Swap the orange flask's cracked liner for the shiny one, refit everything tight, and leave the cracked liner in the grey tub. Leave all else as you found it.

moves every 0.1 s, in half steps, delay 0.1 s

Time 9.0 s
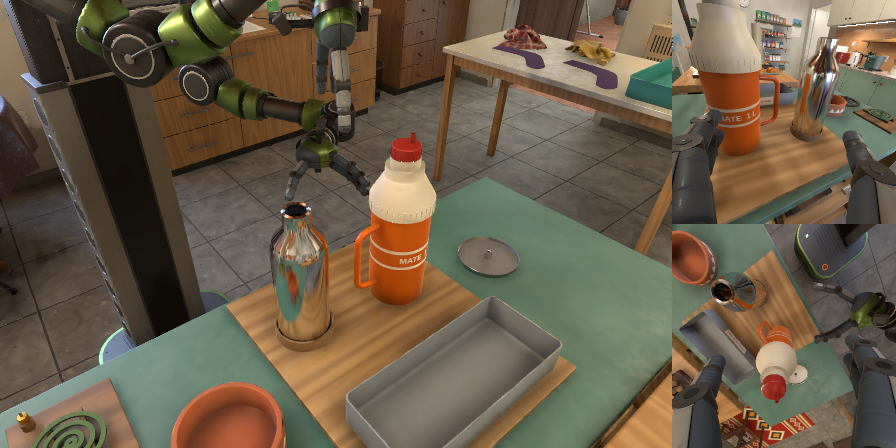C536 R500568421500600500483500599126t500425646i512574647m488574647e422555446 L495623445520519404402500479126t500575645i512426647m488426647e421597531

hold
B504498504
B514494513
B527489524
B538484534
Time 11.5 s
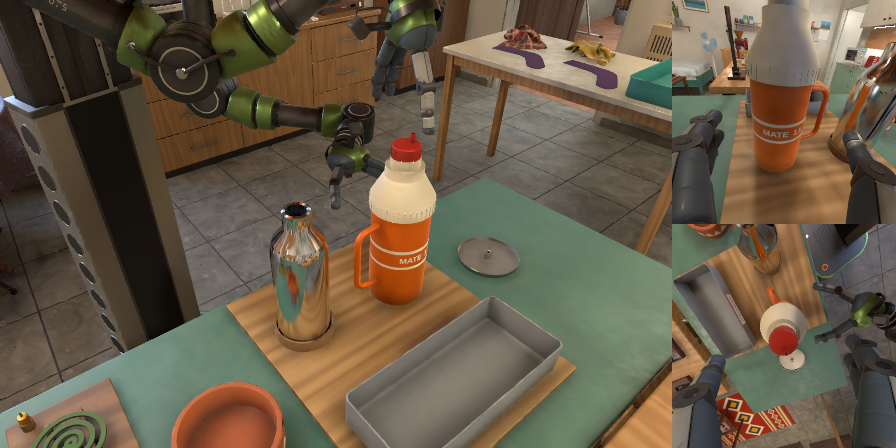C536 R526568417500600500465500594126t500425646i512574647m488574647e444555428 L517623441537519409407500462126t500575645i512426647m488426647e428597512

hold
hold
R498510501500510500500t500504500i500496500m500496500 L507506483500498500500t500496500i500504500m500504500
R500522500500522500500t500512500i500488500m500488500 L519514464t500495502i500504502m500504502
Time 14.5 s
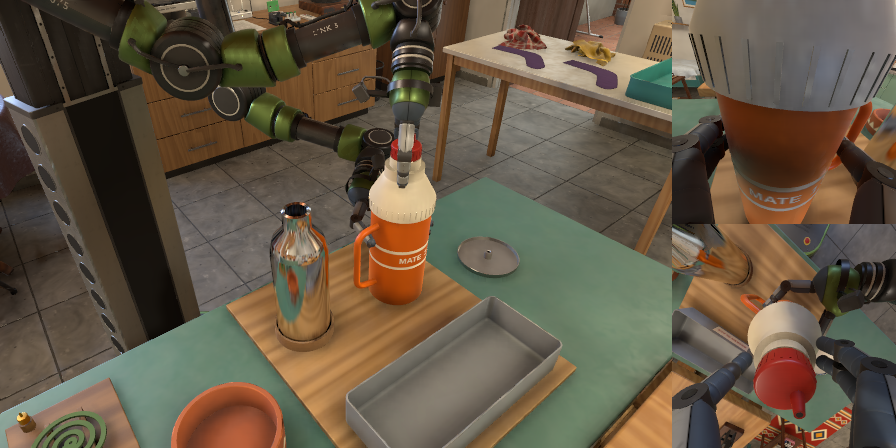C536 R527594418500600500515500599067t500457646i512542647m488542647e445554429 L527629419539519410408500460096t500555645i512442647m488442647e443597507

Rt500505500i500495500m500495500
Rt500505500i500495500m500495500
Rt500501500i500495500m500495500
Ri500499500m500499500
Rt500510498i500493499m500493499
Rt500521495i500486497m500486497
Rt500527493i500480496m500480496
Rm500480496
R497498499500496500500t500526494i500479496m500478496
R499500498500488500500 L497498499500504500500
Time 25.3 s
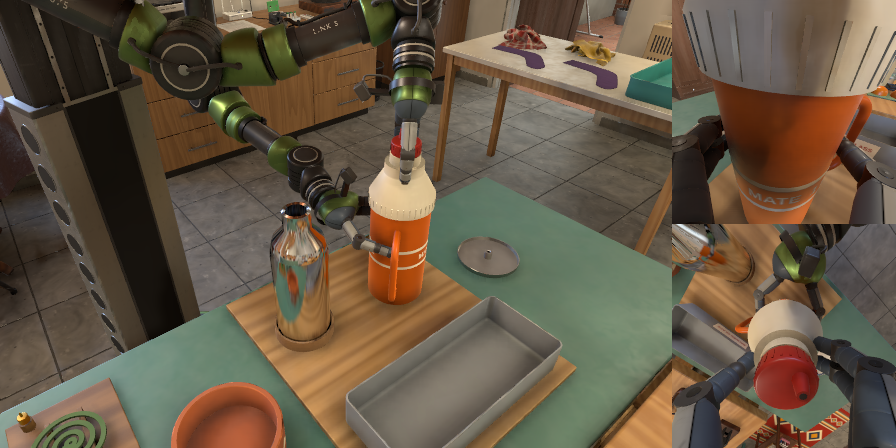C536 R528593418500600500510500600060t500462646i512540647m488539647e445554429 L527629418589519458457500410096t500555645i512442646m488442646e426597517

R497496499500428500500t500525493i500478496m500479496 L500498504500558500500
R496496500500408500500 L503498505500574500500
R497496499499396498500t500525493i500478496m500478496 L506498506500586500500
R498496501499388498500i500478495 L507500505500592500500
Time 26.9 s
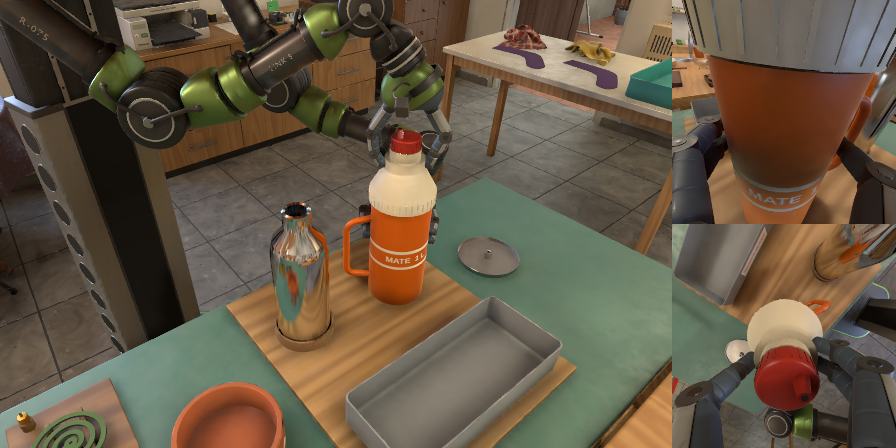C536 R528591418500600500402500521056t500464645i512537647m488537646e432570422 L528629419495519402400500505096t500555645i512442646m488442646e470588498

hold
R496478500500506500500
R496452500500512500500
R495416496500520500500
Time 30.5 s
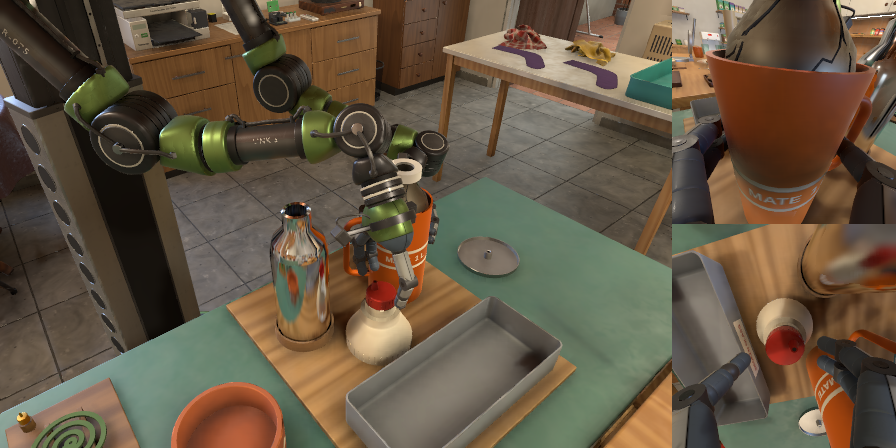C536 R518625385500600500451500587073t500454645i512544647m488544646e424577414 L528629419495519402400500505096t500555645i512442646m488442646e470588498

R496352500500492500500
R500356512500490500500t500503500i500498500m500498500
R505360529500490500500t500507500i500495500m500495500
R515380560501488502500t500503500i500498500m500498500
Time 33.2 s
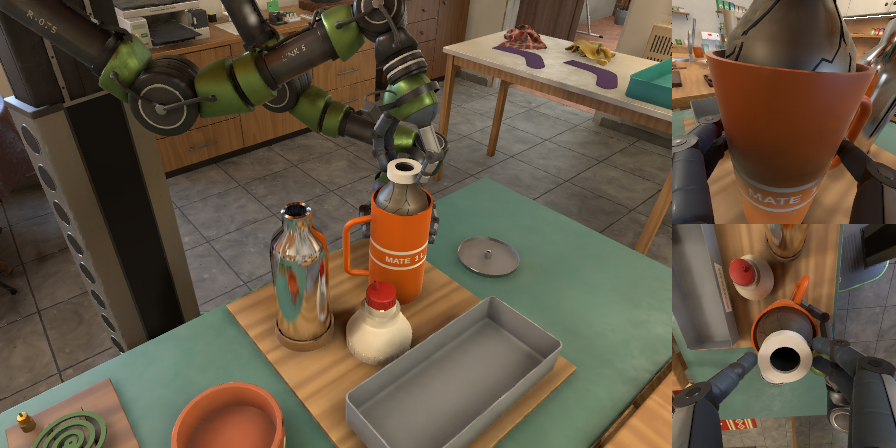C536 R528595418500600500438500578058t500463645i512538647m488538647e435567427 L528629419495519402400500505096t500555645i512442646m488442646e470588498

Rt500505500i500495500m500495500
Rt500505500
Rt500505500i500495500m500495500
Rt500502500i500498500m500498500
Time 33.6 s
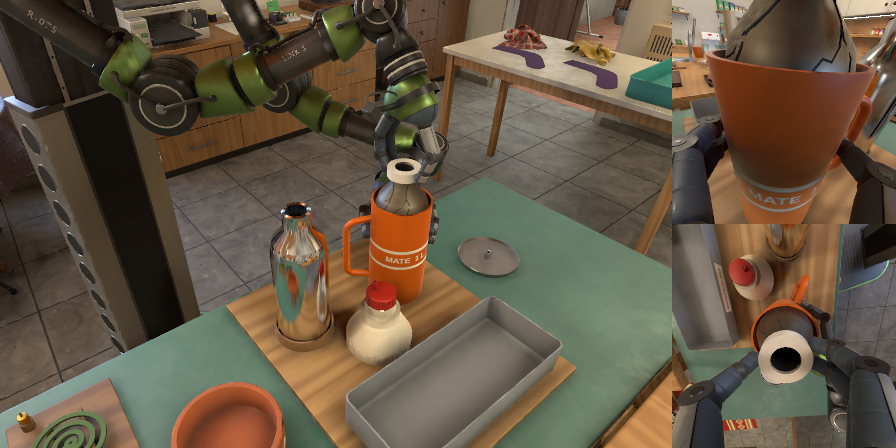C536 R528595418500600500438500578050t500466645i512533647m488534647e435567427 L528629419495519402400500505096t500555645i512442646m488442646e470588498

R496498500t500508499i500494499m500494499
Rt500513497i500491498m500490498
Rt500513497i500490498
Rt500514497i500489498m500488498
Rt500513497
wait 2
R497476499
R494458497
R472446486
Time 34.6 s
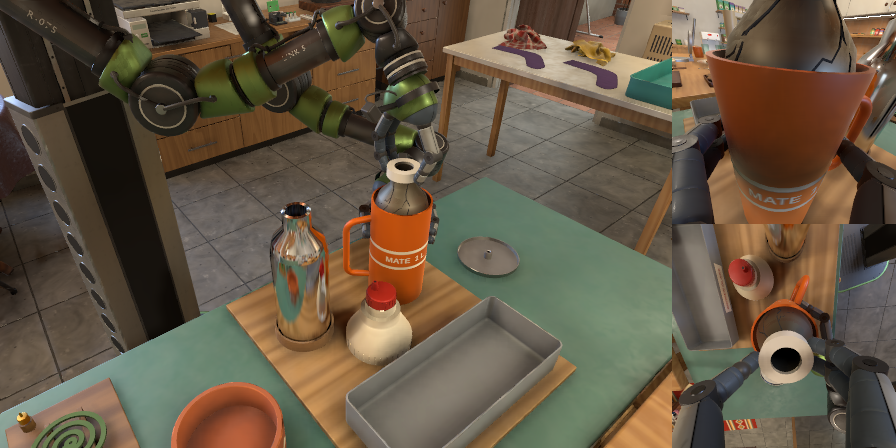C536 R528595418500600500438500578048t500468645i512533647m488533647e435567427 L528629419495519402400500505096t500555645i512442646m488442646e470588498

R444454469
R409472449
R383492436
R369502428
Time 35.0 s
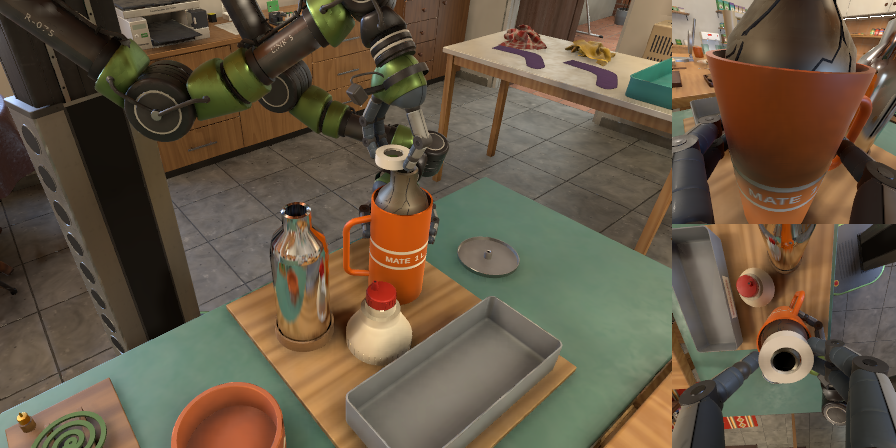C536 R521587413501600500438500578048t500468645i512533647m488533647e432570425 L528629419495519402400500505096t500555645i512442646m488442646e470588498

R370506429
R391504441
R420504457
R453502476
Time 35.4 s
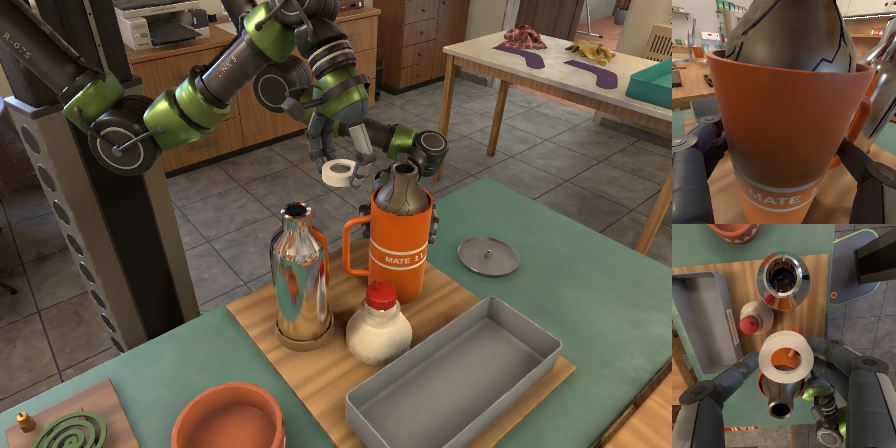C536 R498588401501600500438500578048t500468645i512533647m488533647e416583419 L528629419495519402400500505096t500555645i512442646m488442646e470588498

hold
hold
hold
hold
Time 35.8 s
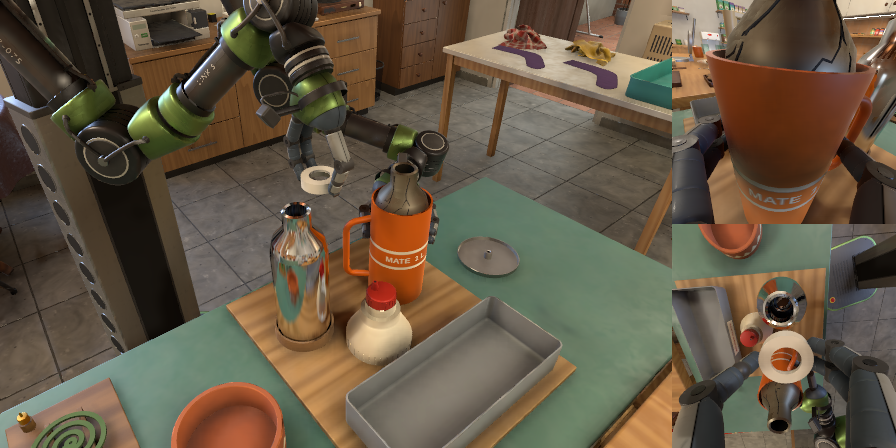C536 R495588399500600500438500578048t500468645i512533647m488533647e414584418 L528629419495519402400500505096t500555645i512442646m488442646e470588498

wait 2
R482502487
R468506474
R452510462
R449514457
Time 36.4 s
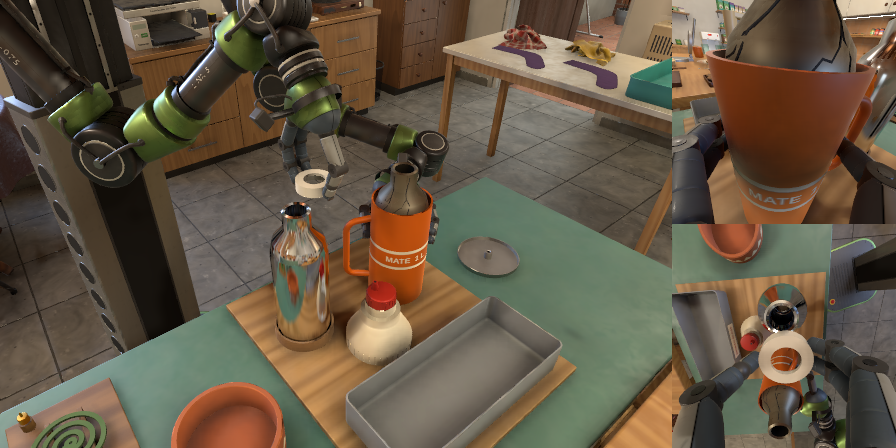C536 R492589396500600500438500578048t500468645i512533647m488533647e412585418 L528629419495519402400500505096t500555645i512442646m488442646e470588498

R459520467
R475526479
R487528493
R495528498
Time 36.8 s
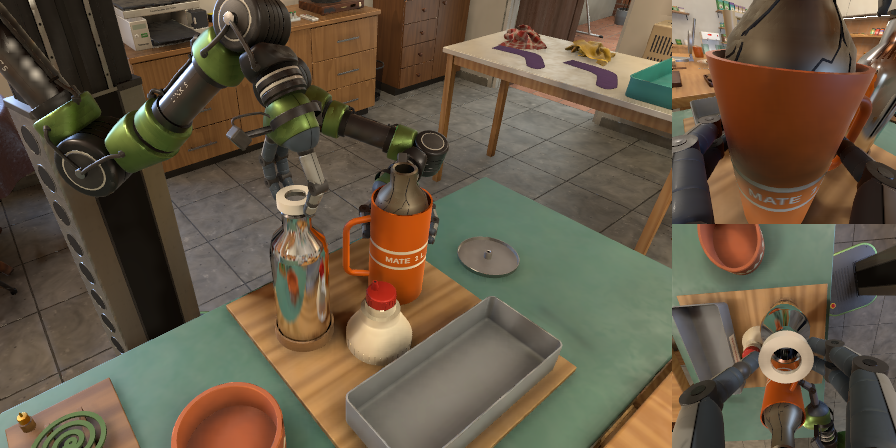C536 R486593391500600500438500578048t500468645i512533647m488533647e406588416 L528629419495519402400500505096t500555645i512442646m488442646e470588498

R496524500
R497522499
R497514499
hold
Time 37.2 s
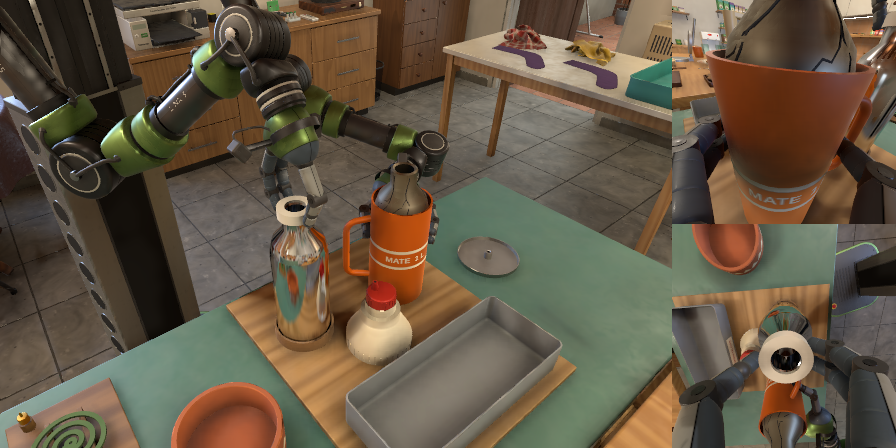C536 R486597391500600500438500578048t500468645i512533647m488533647e404589416 L528629419495519402400500505096t500555645i512442646m488442646e470588498

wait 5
Rt500507499i500494499m500494499
Rt500501500i500499500m500499500
Rt500498500i500502500m500502500
Rt500497500i500503500m500503500
Rt500497500i500504500m500504500
Rt500495500i500505500m500505500
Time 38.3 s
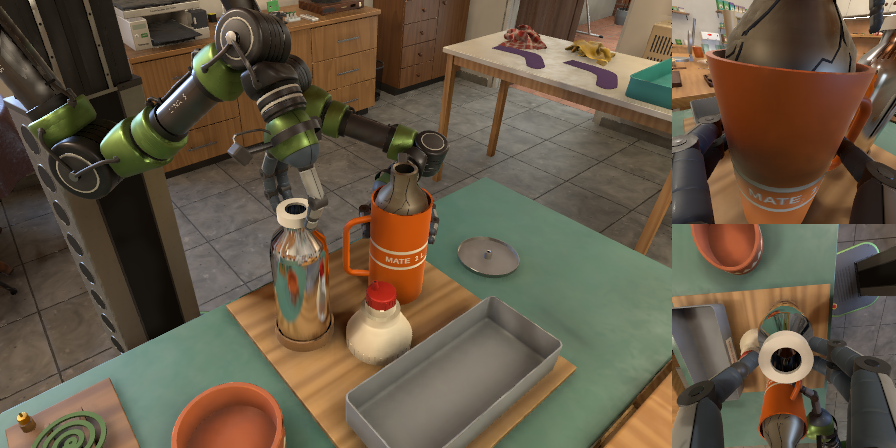C536 R486597391500600500438500578053t500465645i512535647m488536647e403589416 L528629419495519402400500505096t500555645i512442646m488442646e470588498

Ri500503500m500503500
Ri500502500
Rt500498500
hold
R498488501t500497500i500502500m500502500
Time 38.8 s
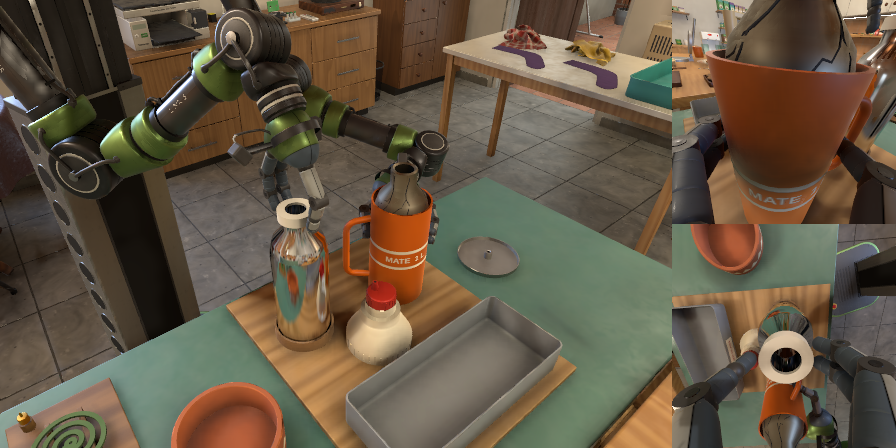C536 R486598391500600500438500578061t500460645i512539647m488539647e403589416 L528629419495519402400500505096t500555645i512442646m488442646e470588498

R498470501
R513456511t500502500i500498500m500498500
R540456528t500508500i500494500m500494500
R571466548t500502500i500499500m500499500
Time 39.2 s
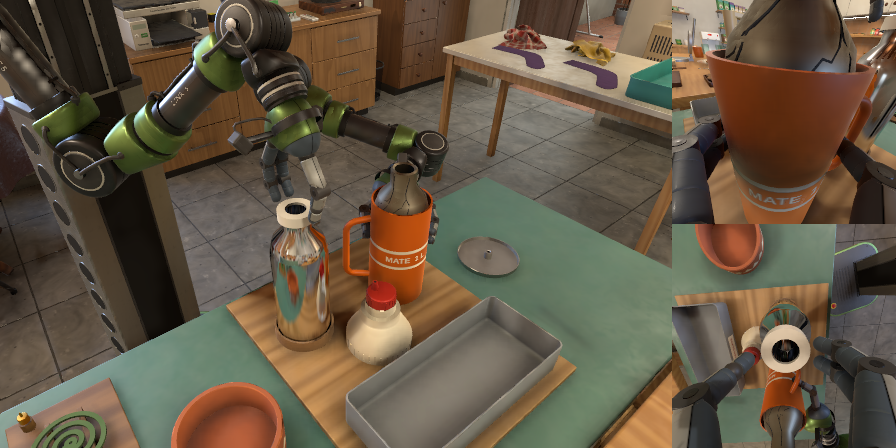C536 R487593392500600500438500578062t500460645i512539647m488539647e405588416 L528629419495519402400500505096t500555645i512442646m488442646e470588498

R598480563t500506499i500495499m500495499
R613490573t500499500i500499500m500499500
R617496577
R617498577i500501500
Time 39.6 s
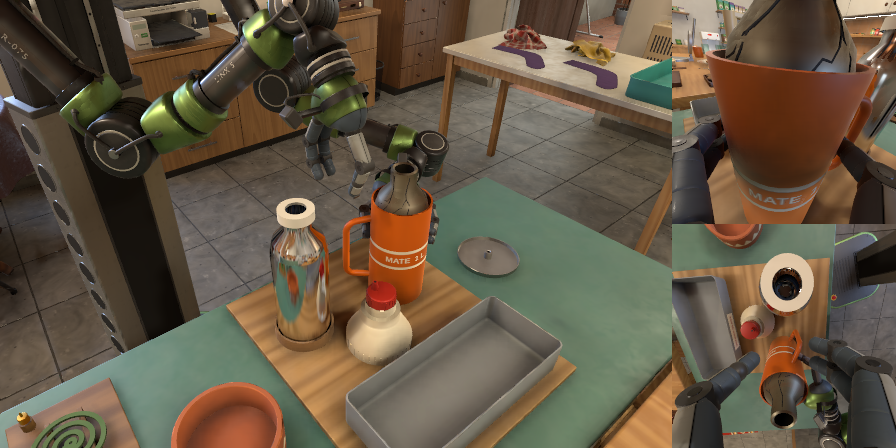C536 R507590404500600500438500578055t500464645i512535646m488535646e422579421 L528629419495519402400500505096t500555645i512442646m488442646e470588498

R614498575
R600498566
R578498551
R549498532
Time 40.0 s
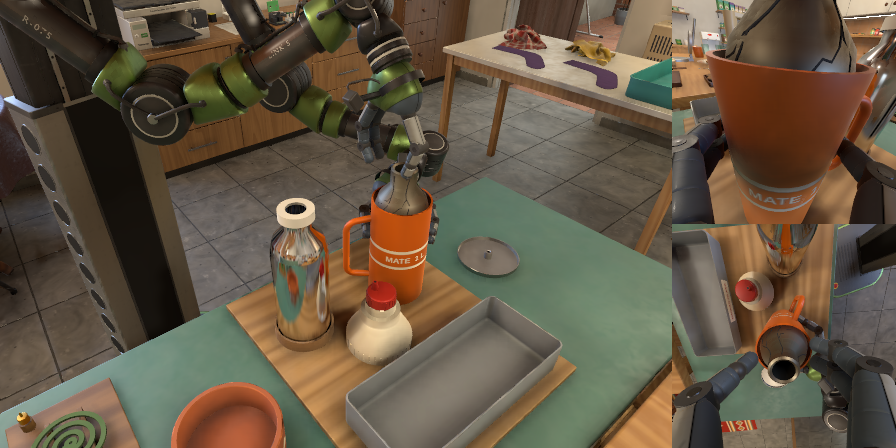C536 R523590415499600500438500578056t500463645i512536646m488536647e432570425 L528629419495519402400500505096t500555645i512442646m488442646e470588498

hold
hold
hold
hold
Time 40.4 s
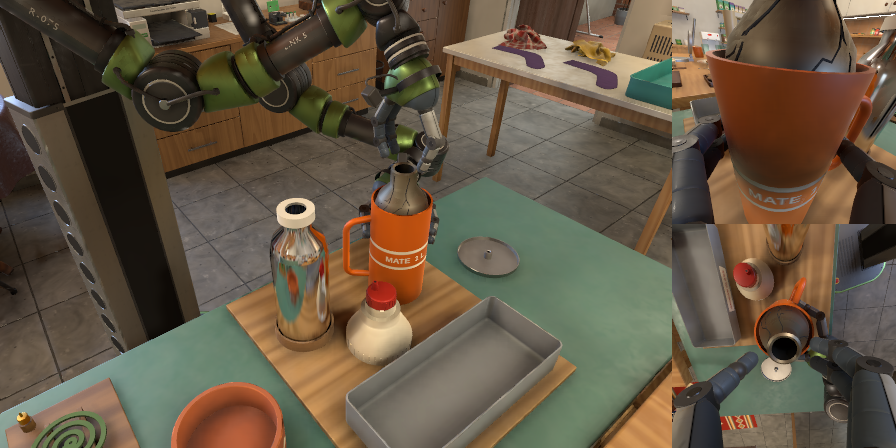C536 R528590418500600500438500578056t500463645i512536646m488536647e436565427 L528629419495519402400500505096t500555645i512442646m488442646e470588498

hold
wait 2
R497510499
R497522499
R497536499498500501500
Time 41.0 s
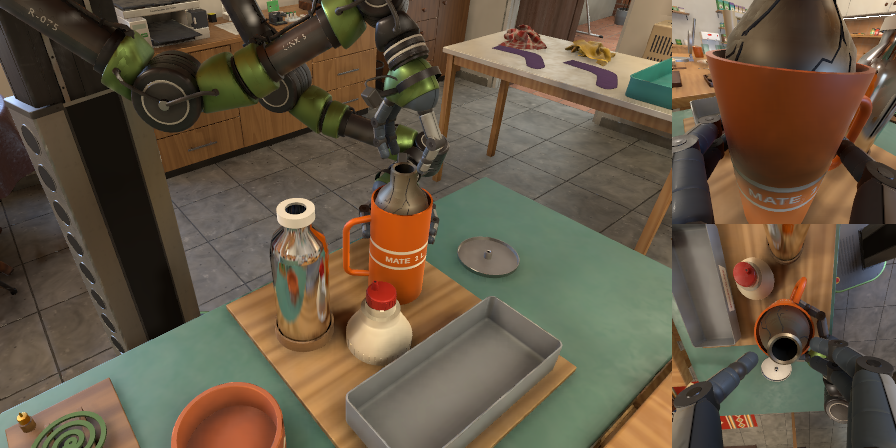C536 R528591418500600500438500578056t500463645i512536646m488536647e436566427 L528629419495519402400500505096t500555645i512442646m488442646e470588498

R497542499t500504500i500496500m500496500
R498542501t500505500
R497536499t500503500i500497500m500497500
R496522500t500506499i500495499m500495499
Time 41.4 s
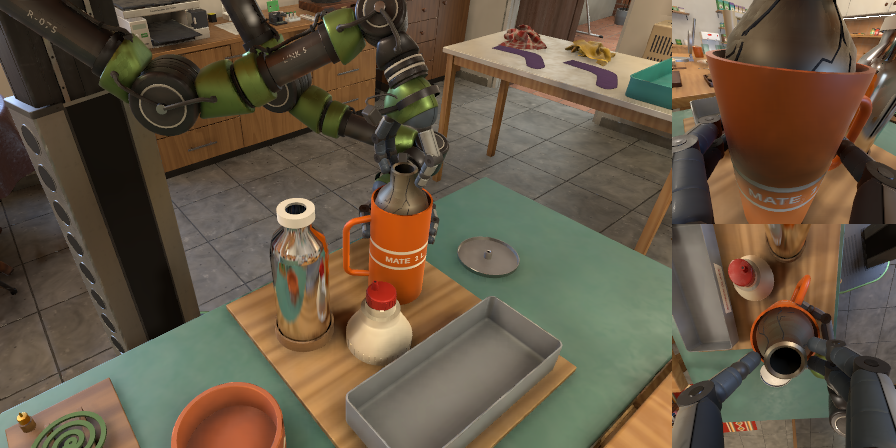C536 R528598418500600499438500578050t500466645i512533646m488533647e435567427 L528629419495519402400500505096t500555645i512442646m488442646e470588498

Rt500501500i500499500m500499500
Rt500499500
Rt500503501i500497501m500497501
Ri500496500m500495500
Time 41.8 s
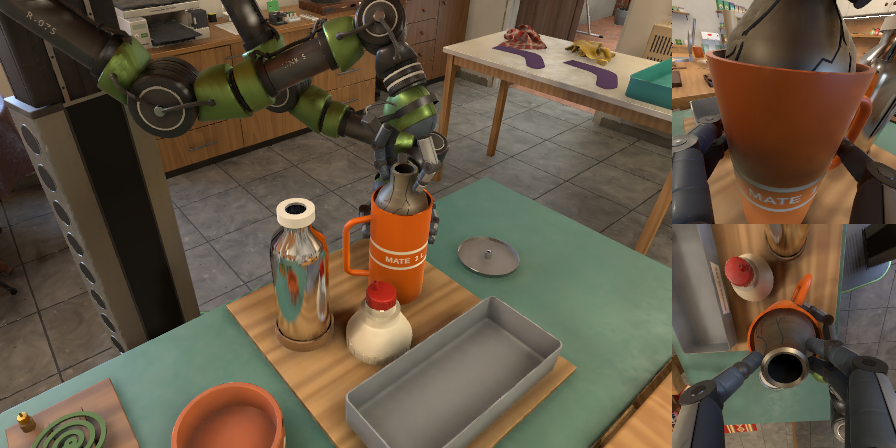C536 R528600418500600499438500578046t500468645i512531646m488531647e434568427 L528629419495519402400500505096t500555645i512442646m488442646e470588498

Rt500505500i500495500m500495500
Rt500505500i500495500m500494500
Rt500501500i500495500m500499500
Rt500504499i500498500m500497499
Rt500513496i500492498m500491497
Rt500521493i500487496m500484495
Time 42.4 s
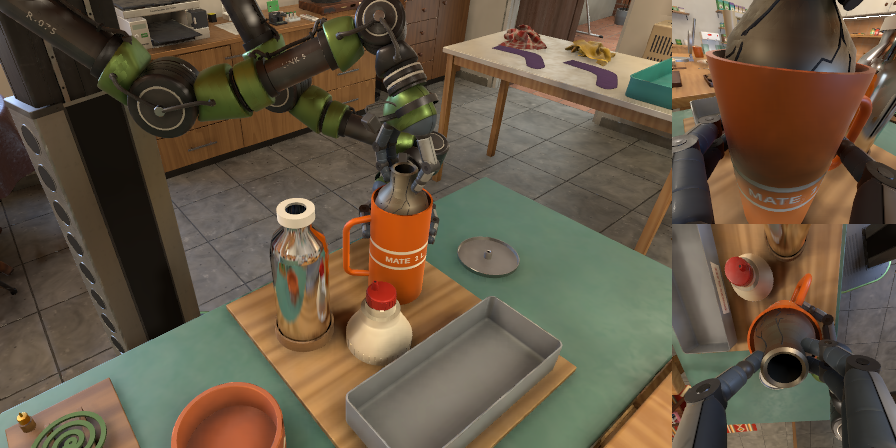C536 R528600418500600499438500578038t500472646i512526647m488527647e434568427 L528629419495519402400500505096t500555645i512442646m488442646e470588498

Rt500522492i500484495m500482495
Rt500522492i500483495
Rm500481495
Rt500521493
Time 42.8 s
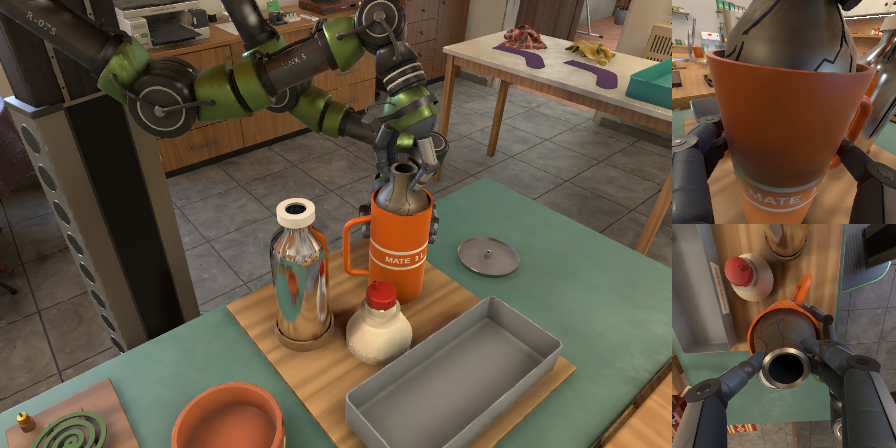C536 R528600418500600499438500578035t500474645i512526646m488527647e434568427 L528629419495519402400500505096t500555645i512442646m488442646e470588498

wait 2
R497478499
R497454499
R497414499
R497384499
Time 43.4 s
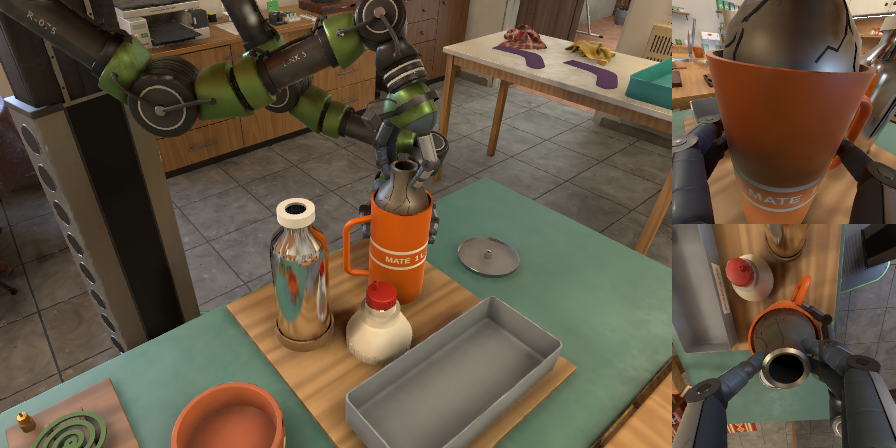C536 R528597418500600499438500578035t500474645i512526646m488526647e434567427 L528629419495519402400500505096t500555645i512442646m488442646e470588498

R497360499
R496348500 L496498500
R496342500
R497340499
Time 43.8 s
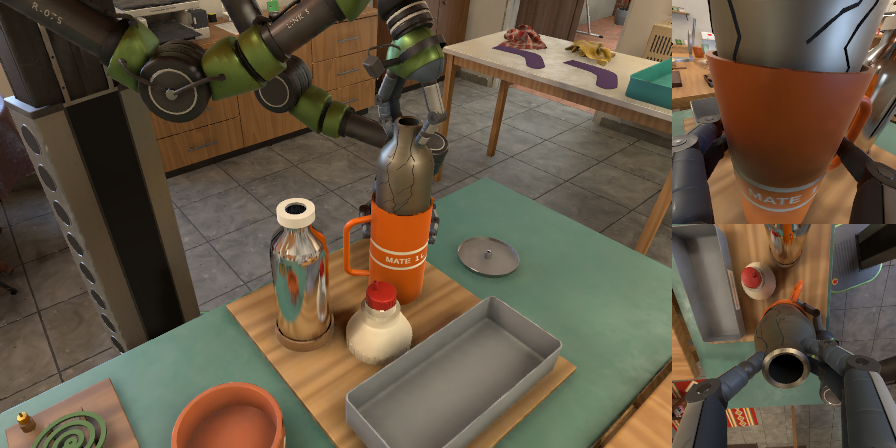C536 R528576418500600500438500578035t500474645i512526646m488526647e440560427 L528629419495519402400500505096t500555645i512442646m488442646e470588498

R501340493
R505352479501500497500
R521398438504500495500
R538454398507500492500
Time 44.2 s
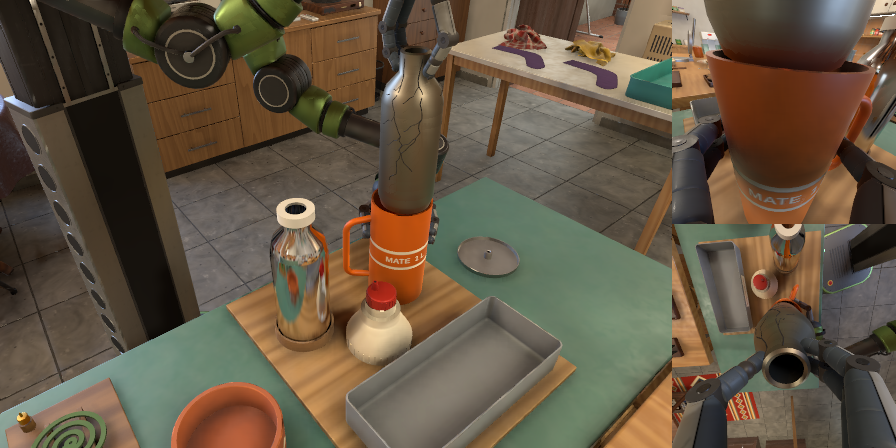C536 R529550417500600500438500578035t500474645i512526646m488526647e449547427 L528629419495519402400500505096t500555645i512442646m488442646e470588498

R550504370509500488500
R552534362510502485500
R550560370510502485500
R545582382510500485500
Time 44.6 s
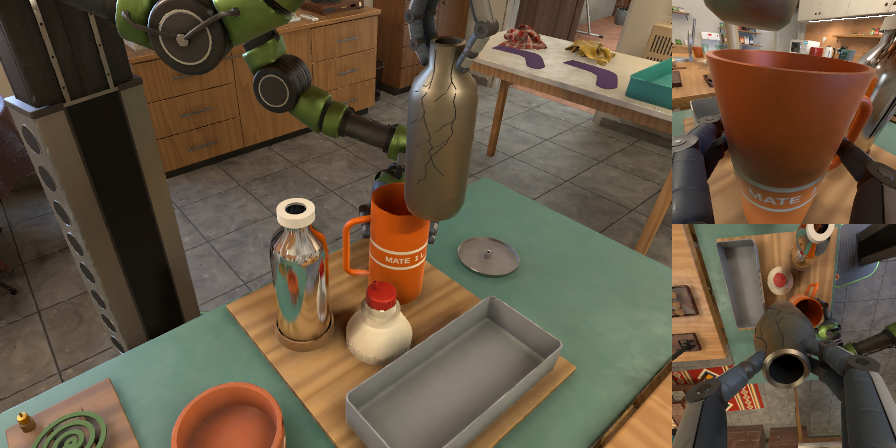C536 R537546398505600505438500578035t500474645i512526646m488527647e452540415 L528629419495519402400500505096t500555645i512442646m488442646e470588498

R541600396510500485500
R537612405510500485500
R535618410510500485500
R531614415508500486500
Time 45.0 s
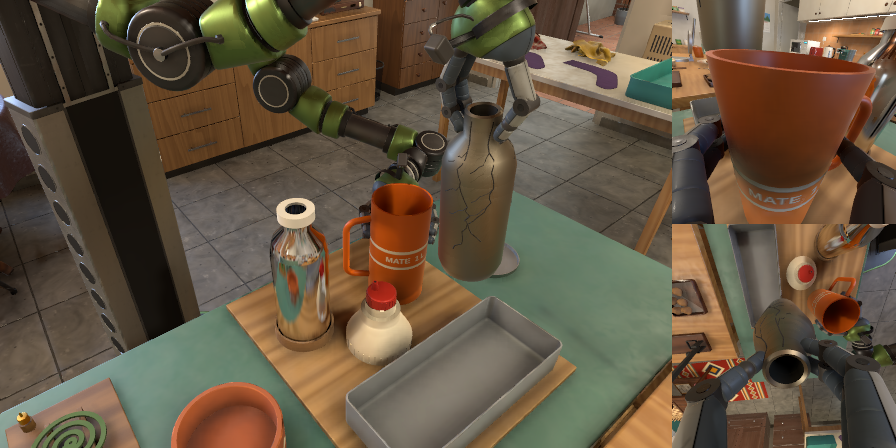C536 R546562379512599511438499578035t500474645i512526646m488527647e450541404 L528629419495519402400500505096t500555645i512442646m488442646e470588498

R525594429507502487500
R517568447506502490500
R508538473
hold
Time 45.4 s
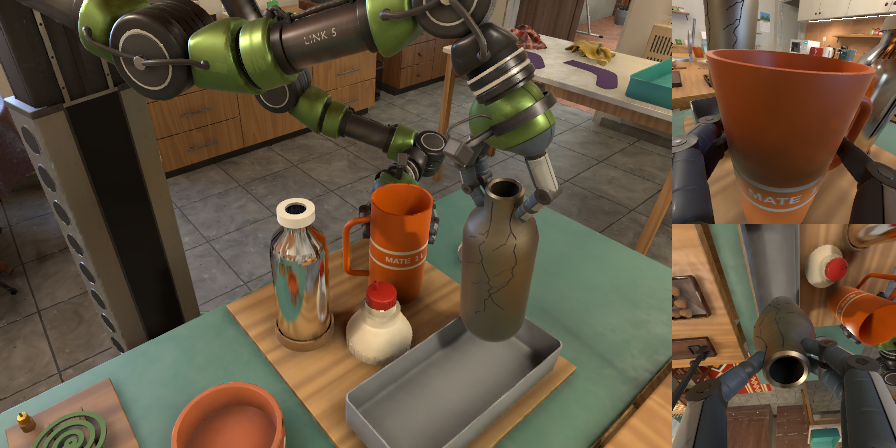C536 R551580365519597516438499579035t500474645i512526646m488527647e448540396 L528629419495519402400500505096t500555645i512442646m488442646e470588498

hold
hold
R496496500499500498500
hold
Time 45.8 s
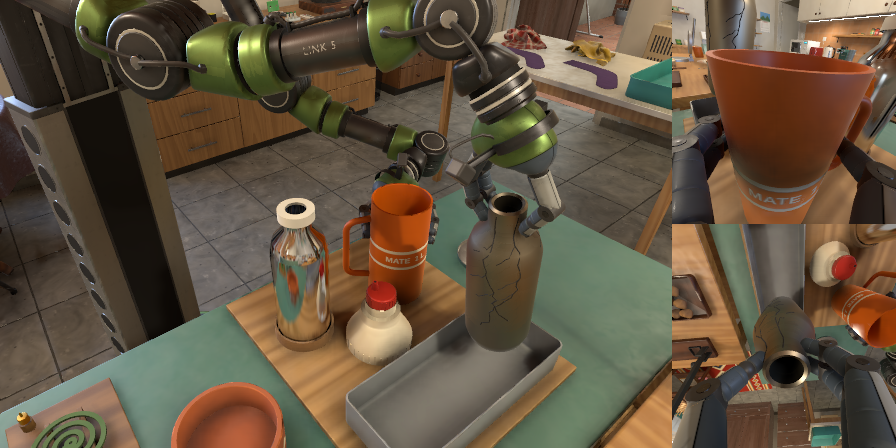C536 R552582365520597516438500579035t500474645i512526646m488527647e448541396 L528629419495519402400500505096t500555645i512442646m488442646e470588498

hold
R496496500
hold
Rt500520493m500480493
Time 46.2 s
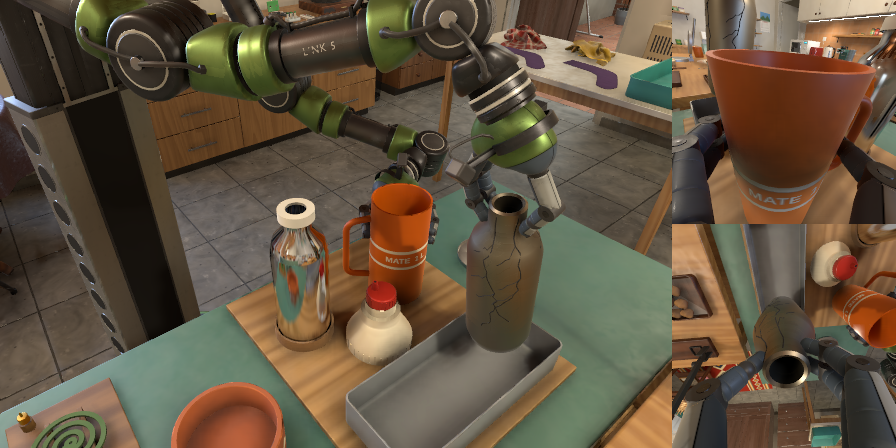C536 R552582365520597515438500579035t500474645i512526646m488527647e448541396 L528629419495519402400500505096t500555645i512442646m488442646e470588498

hold
hold
R505506509501500497500
R514520517501502497500
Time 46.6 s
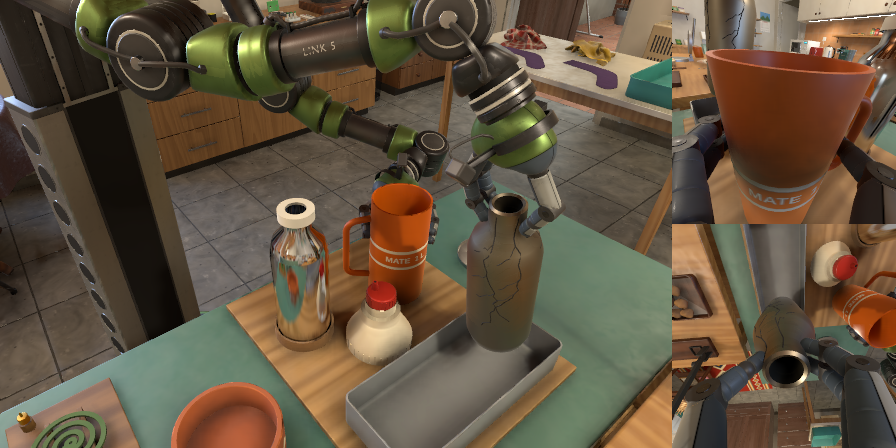C536 R552582365520597515438500579035t500474645i512526646m488526647e448541396 L528629419495519402400500505096t500555645i512442646m488442646e470588498

R520544523
R516562521502502499500
R508572514502502499500
R501568506
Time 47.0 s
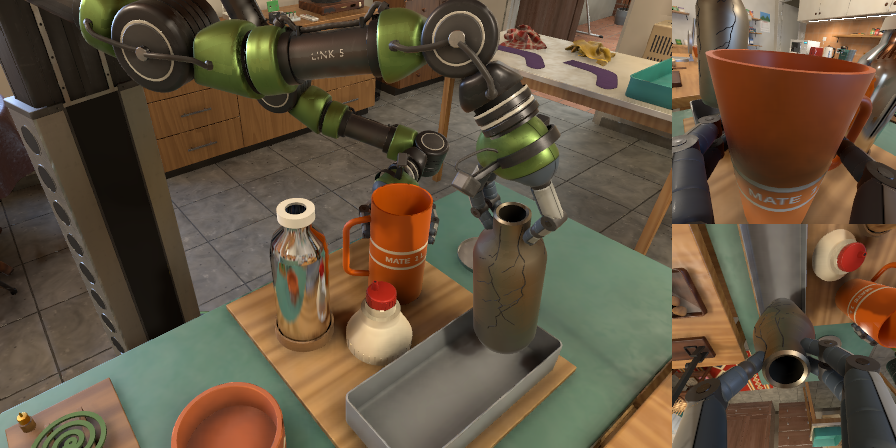C536 R555589368521597516439500579035t500474645i512526646m488526647e450538398 L528629419495519402400500505096t500555645i512442646m488442646e470588498

R495556503
R493542499
R481524490
R465512478501500497500
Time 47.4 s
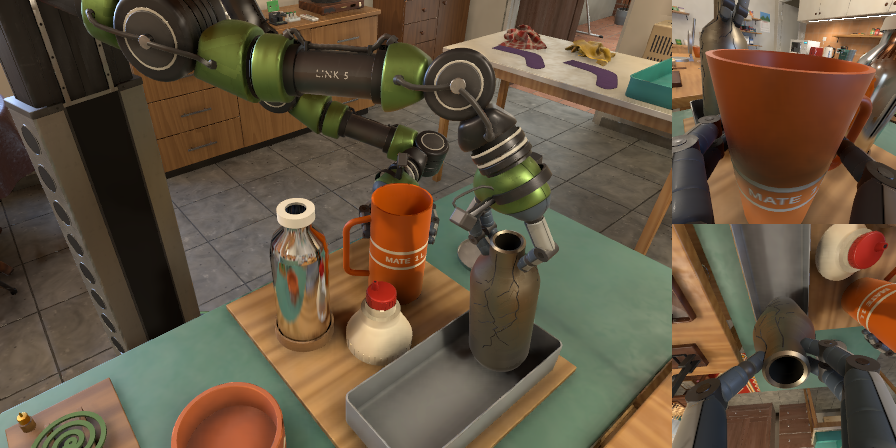C536 R556600368521596516440500580035t500474645i512526646m488526647e451535398 L528629419495519402400500505096t500555645i512442646m488442646e470588498

R439512463
R419518448503500496500
R407528437
R404540432503500496500
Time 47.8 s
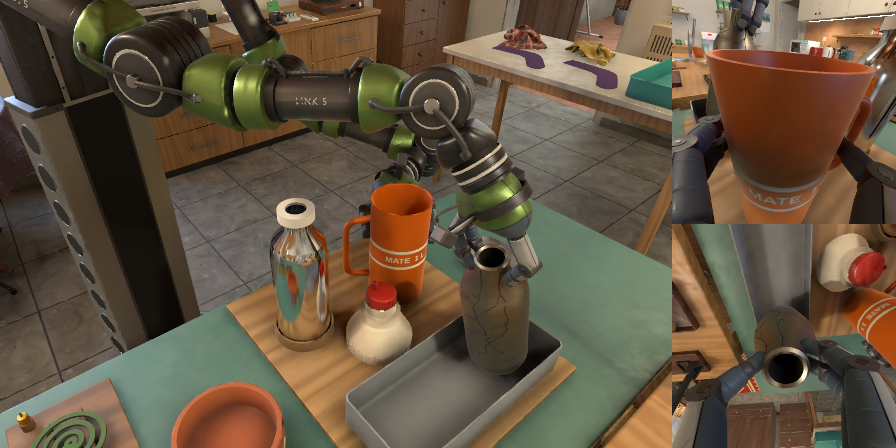C536 R547602362523596517440500580035t500474645i512526647m488526646e440554395 L528629419495519402400500505096t500555645i512442646m488442646e470588498

R412558439503500496500
R421578447503500496500
R434598458
R447612465502500499500
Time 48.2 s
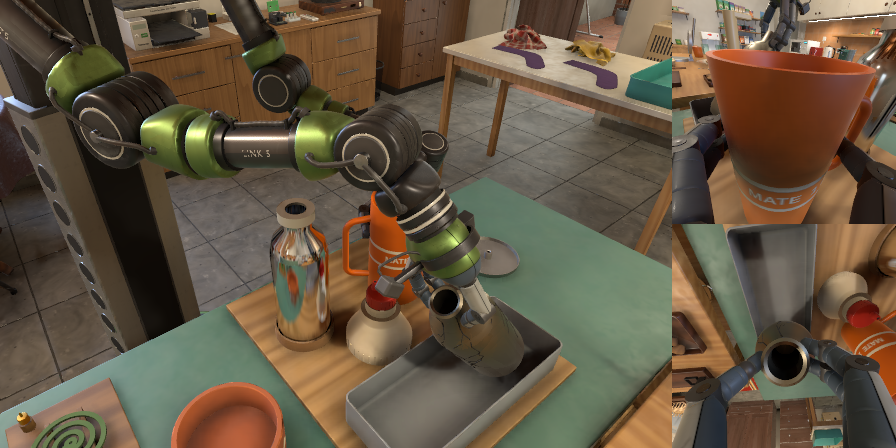C536 R535610352525595519440500580035t500474645i512526647m488527646e431563392 L527629419495519402400500505096t500555645i512442646m488442646e470588498

R457616471501500497500
R463612474501500497500t500519494i500482493m500481495
R469602481501500497500
R476586486501500497500
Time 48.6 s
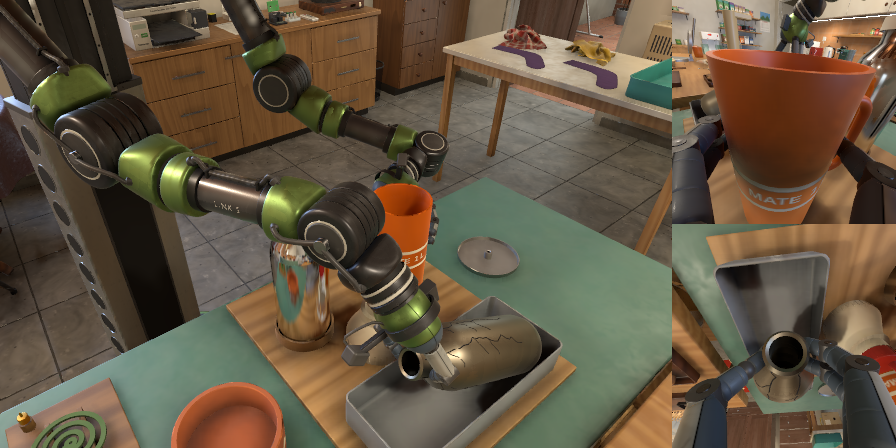C536 R527630347527594520439500580036t500474645i512527647m488527646e425569391 L528629419495519402400500505096t500555645i512442646m488442646e470588498

R482568492
R486556496t500515496i500485495m500485497
R492540498t500505499i500495499m500495499
R493530499t500499500i500501500m500501500
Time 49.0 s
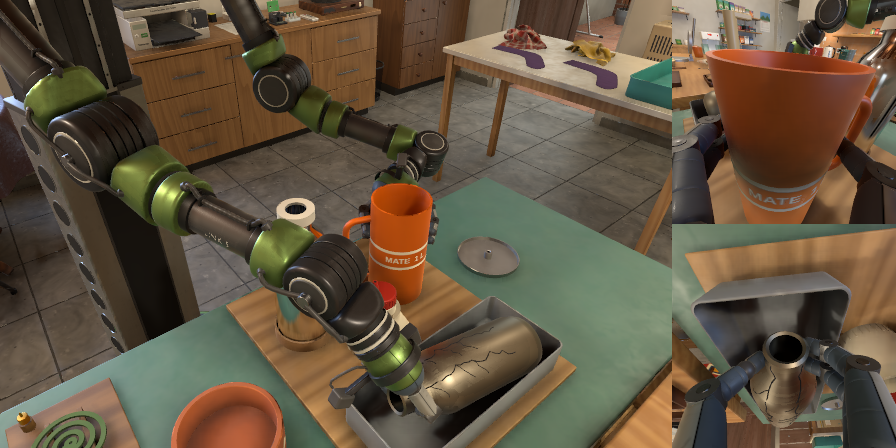C536 R524643344528594521439500580036t500474645i512528647m488527646e425568389 L528629419495519402400500505096t500555645i512442646m488442646e470588498

R496516500t500498500i500502500m500502500
Rt500497499i500503499m500503500
Rt500497499i500503499m500504500
Rt500496500i500504499m500506500
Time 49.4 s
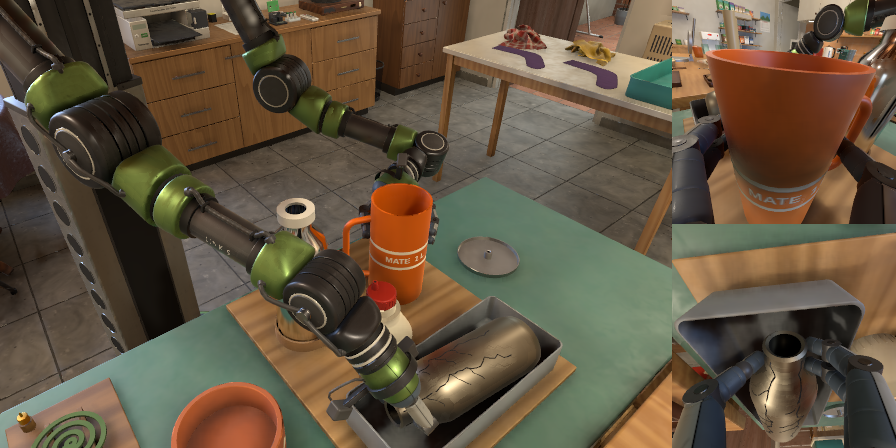C536 R524647344528594521439500580042t500470645i512531648m488529646e426566388 L528629419495519402400500505096t500555645i512442646m488442646e470588498

Ri500502500
Ri500501500m500501501
R495486498t500497501i500502500m500502501
R491466496
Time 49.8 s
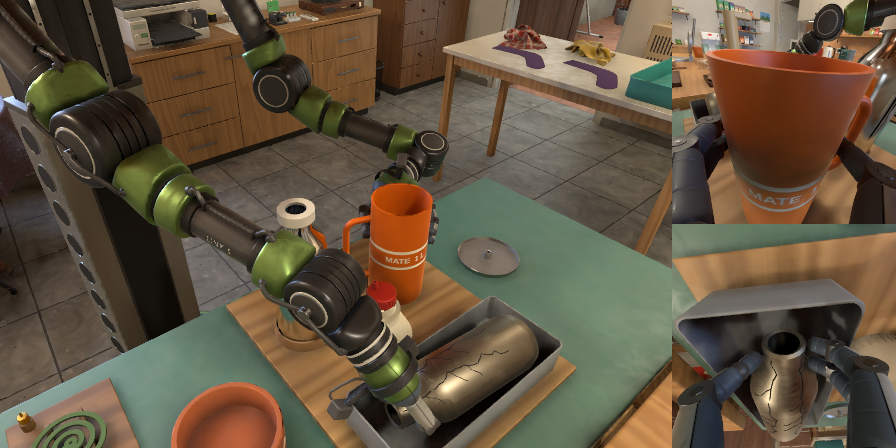C536 R524647344528594521439500580050t500467645i512534647m488534646e426566388 L528629419495519402400500505096t500555645i512442646m488442646e470588498

R485436494m500501500
R477402496
R470376507499500503500t500492500i500507500m500507500
R465366524497500506500
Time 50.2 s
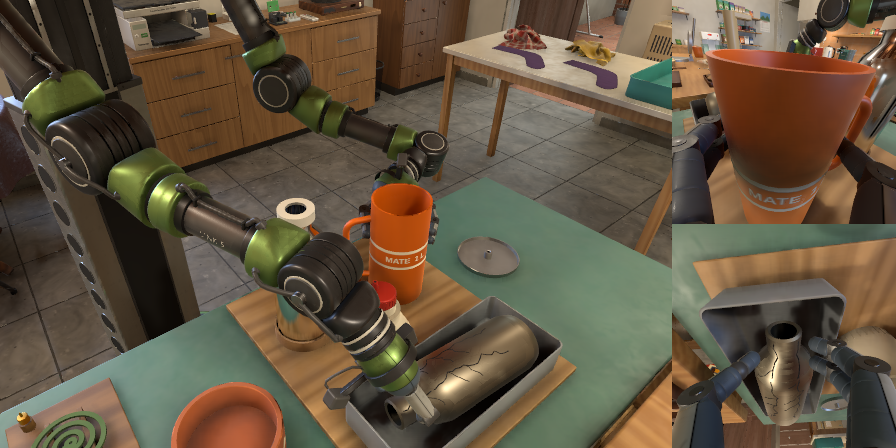C536 R522638343528594520440501580053t500465646i512535647m488535647e422571389 L528629419495519402400500505096t500555645i512442646m488442646e470588498

R460366544494500510500
R459370559492498514500
R457374571490498515500
R457376576490498515500
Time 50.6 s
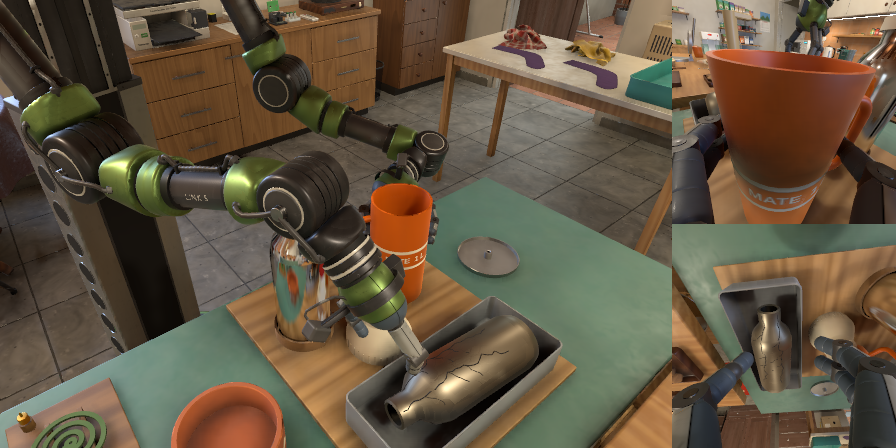C536 R516616349524596517440501580067t500457646i512541647m488541647e417577395 L528629419495519402400500505096t500555645i512442646m488442646e470588498

R452384583489498517500
R444396590489498517500
R433416598489498517500
R422440608489498517500
